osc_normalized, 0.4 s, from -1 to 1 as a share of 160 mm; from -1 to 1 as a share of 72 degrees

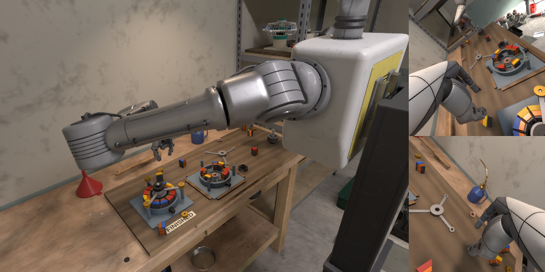R 544 -252 148, 1 0 -100, 96 29 1, 23, tips 14 23 134, 16 78 135, 7 47 80, -11 43 71. L 583 222 170, 0 0 -100, -9 100 0, 22, tips 14 -24 134, 16 -77 135, 7 -47 80, -11 -44 71. Base. Camera -173 654 709, 67 -58 -47, -67 -74 -4

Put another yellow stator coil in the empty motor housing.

[0.227, -0.500, -0.112, -0.007, -0.001, 0.009, 0.56, 0.000, 0.000, 0.000, 0.000, 0.000, 0.000, 0.000, 0.000, 0.000, 0.000, 0.000, 0.000, 0.000, 0.000, 0.000, 0.000, 0.000, 0.000, 0.58, 0.000, 0.000, 0.000, 0.000, 0.000, 0.000, 0.000, 0.000, 0.000, 0.000, 0.000, 0.000, 0.000, 0.000, 0.000]
